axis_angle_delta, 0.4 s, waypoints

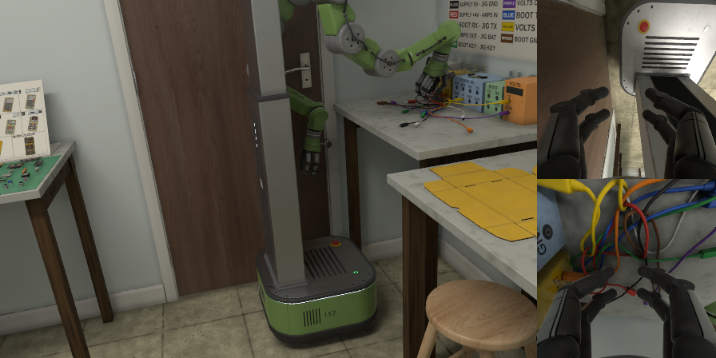R 524 16 898, -10 37 -92, -96 -26 0, 31, tips 19 -24 147, 18 24 147, -18 23 146, -18 -23 146. L 56 192 600, -25 0 -97, 0 -100 0, 50, tips 18 33 146, 18 -33 146, -18 -33 146, -18 33 146. Base. Camera -407 -1714 1305, 14 93 -35, 98 -19 -10

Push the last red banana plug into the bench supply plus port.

right position: 0.0 0.0 1.1; rotation: -0.96 -0.28 0.00 3.2; gripper: 3.0; thumb: 0.0 0.0 -0.1; index: 0.0 0.0 0.0; middle: 0.0 0.0 0.0; ring: 0.0 0.0 0.0
left gripper: 5.0; thumb: 0.0 0.0 0.0; index: 0.0 0.0 0.1; middle: 0.0 0.0 0.1; ring: 0.0 0.0 0.1
base: 0.0 0.0 0.0
